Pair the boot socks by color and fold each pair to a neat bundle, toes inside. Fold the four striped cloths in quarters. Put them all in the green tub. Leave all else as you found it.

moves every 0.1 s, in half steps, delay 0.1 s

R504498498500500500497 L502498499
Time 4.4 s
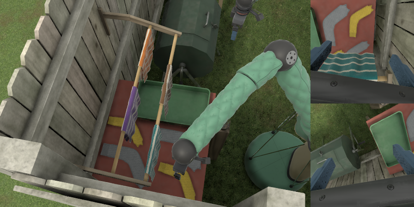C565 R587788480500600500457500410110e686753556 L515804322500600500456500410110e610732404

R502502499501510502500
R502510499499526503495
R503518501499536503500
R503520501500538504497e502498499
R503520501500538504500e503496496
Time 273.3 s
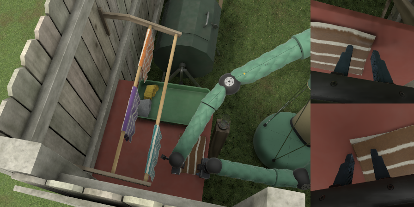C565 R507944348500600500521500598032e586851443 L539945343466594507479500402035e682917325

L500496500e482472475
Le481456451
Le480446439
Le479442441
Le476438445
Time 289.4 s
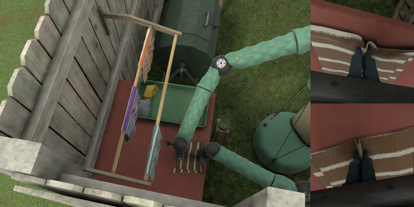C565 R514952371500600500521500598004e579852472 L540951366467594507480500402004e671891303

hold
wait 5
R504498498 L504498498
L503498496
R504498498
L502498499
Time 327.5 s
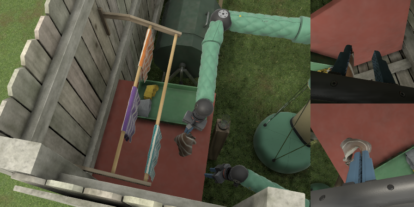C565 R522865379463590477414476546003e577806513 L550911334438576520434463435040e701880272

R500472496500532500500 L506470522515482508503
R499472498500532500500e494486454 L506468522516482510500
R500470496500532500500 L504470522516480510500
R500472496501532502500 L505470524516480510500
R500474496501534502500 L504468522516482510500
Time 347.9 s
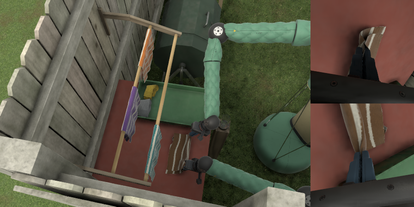C565 R532936397449586496416451522003e577835514 L521936345451587510415450518003e663866293

R550538490502502508500 L550538490503500505500
R545532488503502507500 L546534489502500508500
R541530489503500505500e498528463 L541528489
R537524489503500505500e498520468 L537524489503500505500
R531520494 L531518494503500505500
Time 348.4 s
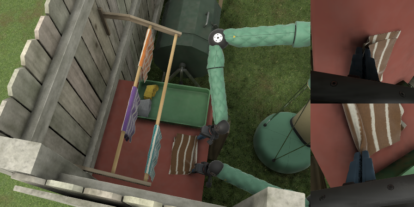C565 R543945394444583497419446522003e577842509 L532945343447584511418446518003e675872285

R526516494502500504500 L526516494
R516508497 L517508499499500503500
hold
L503496501
hold
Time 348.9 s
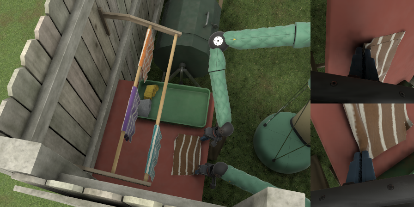C565 R548949393442581498420444522003e578844506 L537949341444582511419443517003e680875283

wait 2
R503496501499500503508 L503496501501500502510
L503496501501500502508
R503498501500500500500
hold
R503496501500500500511 L502496499500500500510
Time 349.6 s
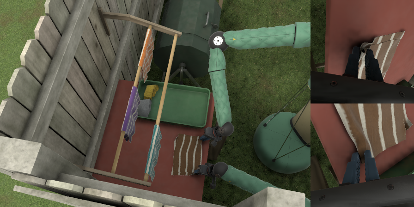C565 R548949393441581497421443522011e578845507 L537948342444582512420443517012e680875283

hold
hold
hold
hold
hold
R506490499 L507490501
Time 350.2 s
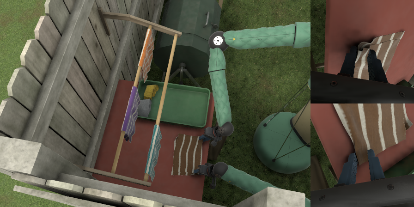C565 R548949394441581497421443522022e578844507 L537948341444582512420443517022e680875283

R513480500 L515480499
R520472500500500500503 L521470497500500500503
R524466500 L522466494
R516468501498506496500 L516470497503496496500
R505476502493516490497 L506480499507486492500
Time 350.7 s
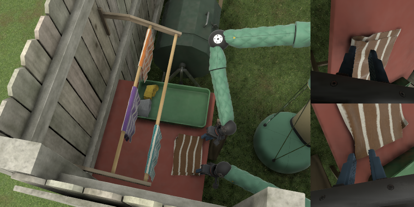C565 R552943394441581497421443522025e577843508 L540943341444582511420443516025e683873280

R489484501489522485495 L495486504511478490496
R480486500486524484500e500504496 L487490506511476490500
R471486500486526484500 L483490506511476490496
R467484500486526484500 L479490508511476490500
R461484501486524484496 L476490511511476490500
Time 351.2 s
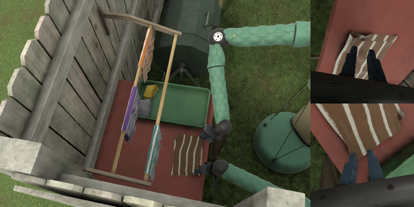C565 R547940393452588500421457544020e578842510 L537940341449585509414449495020e680873282

R455486499488524484500 L472490511511476490500
R453488498488524484500 L470492512511476490497
R452490496486524484500 L469494510511476490500
R450490497486524484496 L468492513513476490500
R452490496487524486500 L468494513511476490500
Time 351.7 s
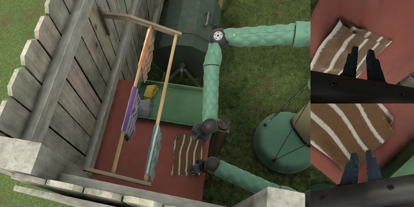C565 R534937393466594498428475564012e578843511 L529939344455589508414459471017e672874290

R454492495487524486500 L469494510511476490497
R460494495486524484500 L472496511511476490500e452496553
R462496494489526485497 L474496510511476490500
R463498493493528486500e496516453 L475498512509474491500
R465504492496528486500e496514449 L476500509509472491500
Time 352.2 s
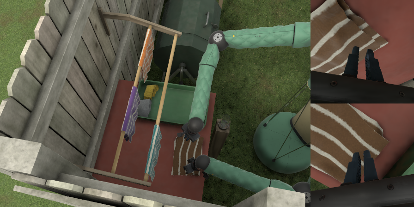C565 R522937391479598494442492581008e578847510 L520939347461592508419470449014e662873299

R466506494497528488500 L476504509508474494500
R466512494497528488500 L475508512508474494500
R468516493495528489500 L475510512507472492500
R468522493495528489493 L476512514507472492500
R467524491496528486500 L476514514508472494500
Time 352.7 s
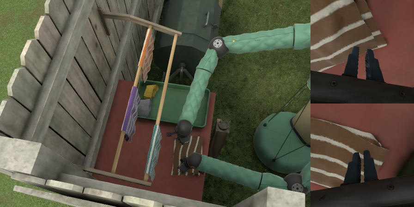C565 R513941390489599495464501593008e578849501 L513942350466594506433481429014e655873310

R469524490496528486500 L477516513508474494500
R468526488497528488500 L476516514510474493500
R477522493497522493500 L481510511508480494500
R491508495498510496500 L492504506503488496500
R500496500
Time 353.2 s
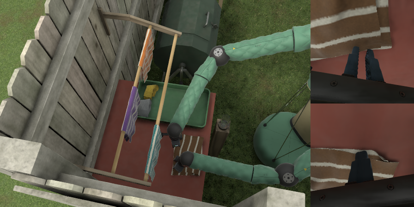C565 R505948387498600493486507599000e579856490 L506946353471595507448490415014e647873323

hold
hold
hold
hold
R500496496
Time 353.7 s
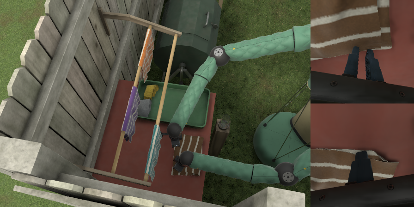C565 R505948387498600493486507599000e579856490 L506946353471595506449490415014e647873324

L504494500
hold
hold
hold
R501506502 L504506498
R502518504 L503514496
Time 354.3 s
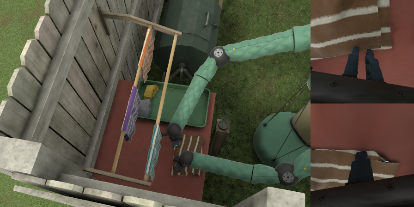C565 R504947387498600493486507599000e579856490 L506946353471595506449490415014e647873324

R502520504 L503516496
R504514503 L501512497
R504508500 L504508498
R504504500 L504504498
R504504500 L504502498
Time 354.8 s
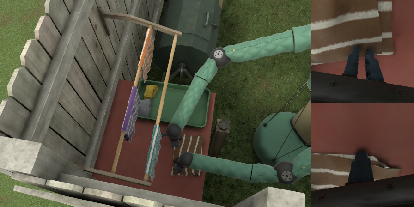C565 R504952388498600493486507599000e580858489 L506951353471595506449490415014e647875326

hold
R503506501 L504500498500500500497
L503500496
L501500493
L500500491
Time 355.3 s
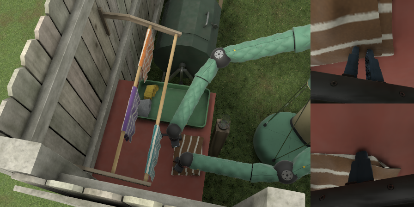C565 R504952388498600493486507599000e580858488 L506951353471595506449490415012e646875326

L501500488
L499498485
L498498481
L498500481
L500498480
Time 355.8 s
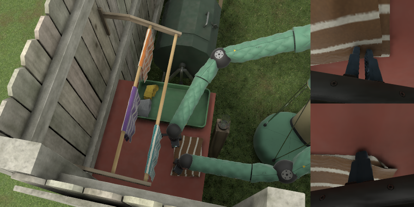C565 R504952388498600493486507599000e580858488 L505951350471595506449490415011e646875327

L499498478
hold
hold
hold
R501496502 L503492496
R499488503500500500510 L503484496498500501503
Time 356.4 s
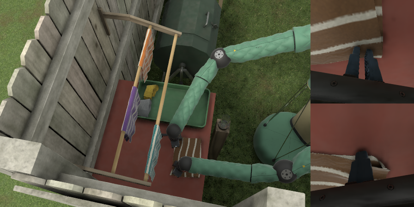C565 R504952388499600493486507599000e580858488 L504951347471595506449490415011e645874327

R498480501500500500507 L504476498
R503472501500502500513 L507472501501500502513
R506468499501506502500 L519470502504494503500e496492502
R508466498503510501511 L535470508505486502511
R510466493502512499500 L551470514507482501500
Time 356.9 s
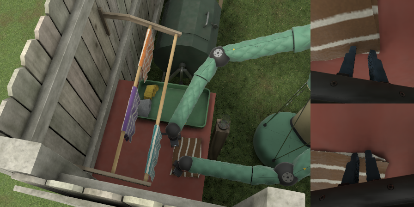C565 R503949388499600493487507599013e579856490 L504948347470595506449490414024e647873322

R509470491504512498508 L567474519507482501510
R513476490504512498500 L573478523508482503500
R516482486504512498510 L573482528508482503509
R518490483504512498500 L567492530508482498500e528524480
R520496473502512499510 L564496534508480498509e523522487
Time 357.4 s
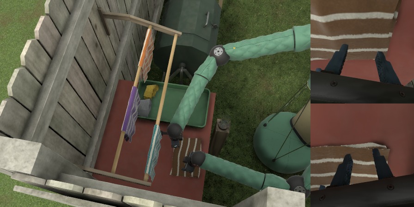C565 R506942386499600496499504600040e578853489 L521941353467594506465494406054e660879307

R524500458502512499500 L561502535508480498500e520526495
R525502446504512498510 L560506538508482498509e520530500
R531506435504512500500 L561510540507482497500e518532505
R532508432503510501500 L557514542507482497500e515530508
R523506456502506499500 L536508529504488498500
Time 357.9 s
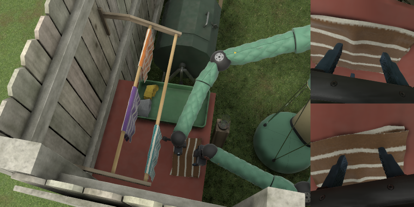C565 R512943375500600499510501600060e579854479 L536943362467594507482501402072e668885301

R510500484
L504496503500500500500
hold
hold
hold
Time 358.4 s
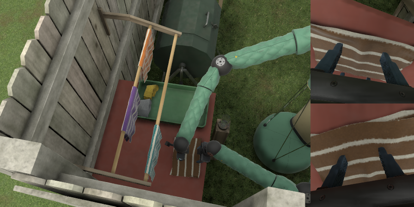C565 R515944369500600500512500599060e580855474 L541944366467594507488503401072e670888301

R503496501 L501496497
R504496503
hold
hold
hold
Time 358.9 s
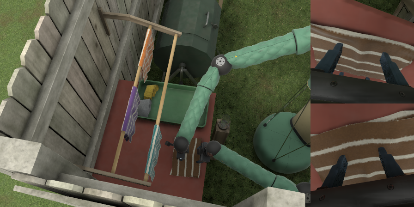C565 R515944369500600500512500599060e580854475 L541944366467594507487503401072e670888301

R497502499 L503510496500498500497
R493508499 L503522492502496499496
R493512499 L505528491503496501500
R496510500 L504522494503496501500
R499508498 L504516498
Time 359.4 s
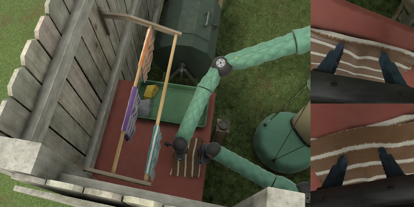C565 R513946369500600500512500599060e580856473 L541948365467594507489504401068e671889302

R502506499 L503510501
R504504500 L503506501
R503504501 L503504501
hold
hold
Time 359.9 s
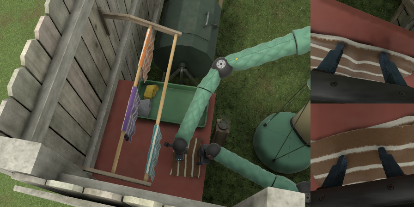C565 R513948369500600500512500599060e581857472 L541951365467594507490504401068e672891303

R502496499
hold
L503502501502500499490
L503502501502500499490
L503502501502500499490
L503502501500500500504
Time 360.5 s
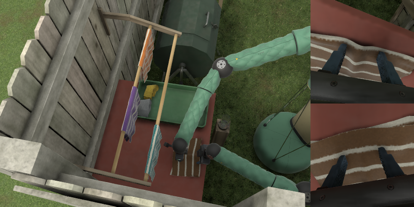C565 R513949369500600500512500599060e581857471 L541951365467594507490504401058e672891303

hold
hold
L502502499502500499490
L502502499502500499490
L503502501502500499490
L503502501502500499497
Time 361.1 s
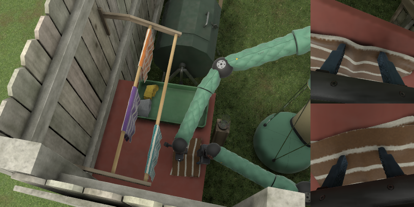C565 R513949369500600500512500599060e581857471 L541951365467594506490503401058e672891303

L504502503502500499504
hold
hold
hold
L503502501502500499490
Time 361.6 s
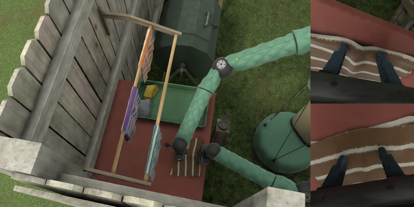C565 R513949369500600500512500599060e581857471 L541951365467594506490503401056e672891303

L503502501502500499490
hold
L503502501503500501504
hold
L502502499500500500500
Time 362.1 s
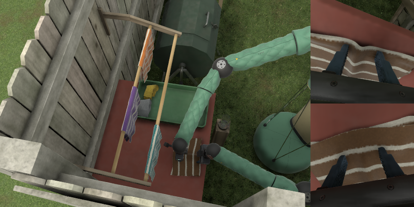C565 R513949369500600500512500599060e581857471 L541951365467594507490504401050e672891303

hold
L503502501502500499490
L503502501502500499490
L502502499500500500493
L503502501500500500504
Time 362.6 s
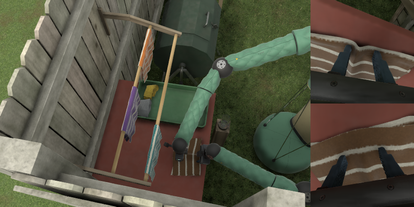C565 R513949369500600500512500599060e581857471 L541951365467594507490504401042e672891303

hold
L503500501502500499492
hold
hold
L503500501500500500503
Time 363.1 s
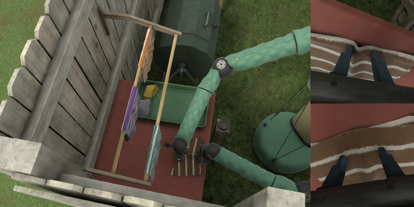C565 R513949369500600500512500599060e581857471 L541951365467594507491504401036e672891303

L503500501500500500495
hold
L503500501502500499490
hold
L503500501501500502504
hold
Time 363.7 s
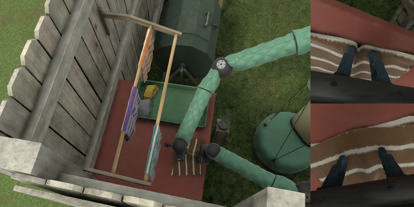C565 R513949369500600500512500599060e581857472 L541951365467594507491504401029e672891303

hold
hold
L503500501502500499490
L503500501502500499490
L503502501500500500490
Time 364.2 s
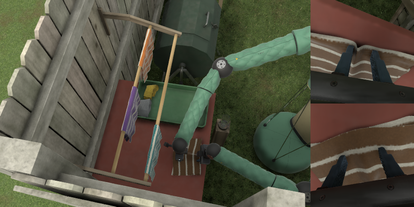C565 R513949369500600500512500599060e581857472 L541951365467594507491504401033e672891303

L503502501500500500490
L503500501500500500504
hold
hold
hold
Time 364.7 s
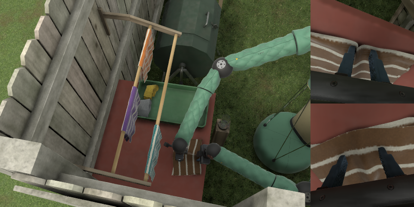C565 R513949369500600500512500599060e581857471 L541951365466594507491504401027e672891303

L503500501502500499490
L503500501502500499490
L502500499500500500490
L503500501500500500504
hold
L503500501500500500490
